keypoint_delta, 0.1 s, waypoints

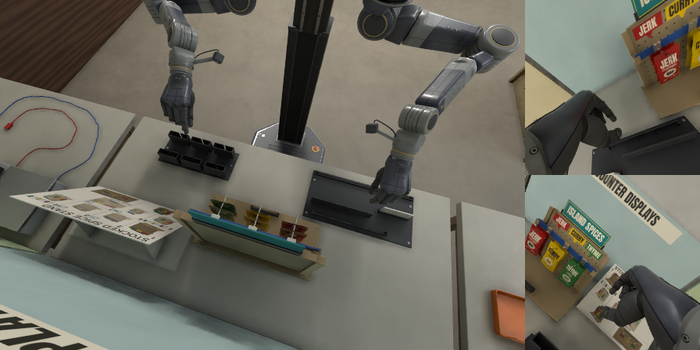R -215 577 442, -3 90 -43, -5 -43 -90, 15, tips 15 26 125, 15 67 125, 6 44 74, -10 40 66, -22 39 60. L 325 671 264, -14 98 -12, 18 14 97, 5, tips 15 -32 124, 15 -61 125, 7 -44 74, -10 -40 66, -22 -39 59. Base. Camera 874, 0 90 44, 100 0 0

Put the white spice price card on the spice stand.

R498500499501503506501499497t500499500i500500500m500500500r500500500l500500500 L562548501498500505496499497t500500500i501500500m500500500r500500500l500500500 B500500500
